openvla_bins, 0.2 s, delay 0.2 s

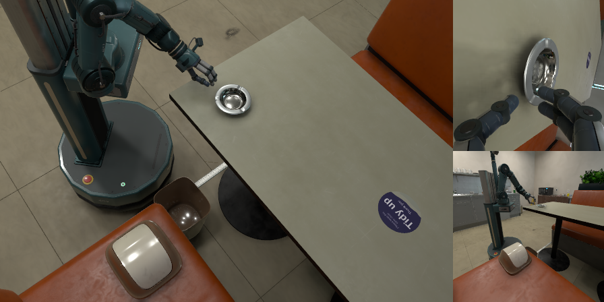R -55 -221 1295, 66 62 41, 60 -11 -80, 19, tips 0 -17 122, 10 16 123, -10 16 123. Camera 1847, 8 -46 -88

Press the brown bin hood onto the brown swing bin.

127 127 127 128 128 128 47 128 128 128 128 128 128 128 128 128
